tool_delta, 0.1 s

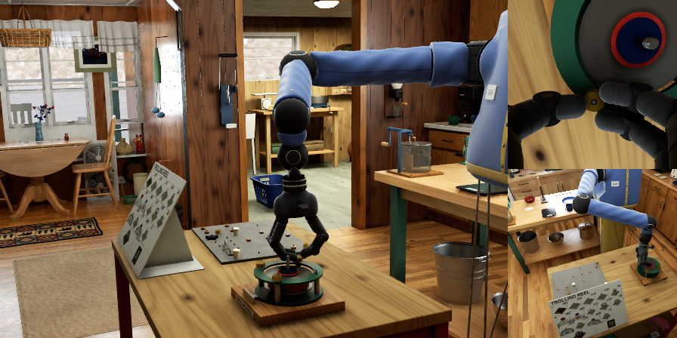R 101 462 1377, 4 100 0, -99 4 -14, 9, tips 0 -17 158, 15 16 161, -15 14 159. Base. Camera 1396, 0 17 99, 100 3 0

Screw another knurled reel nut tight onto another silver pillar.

R501501501500500501497t500500500i500500500m500500500 B500500500
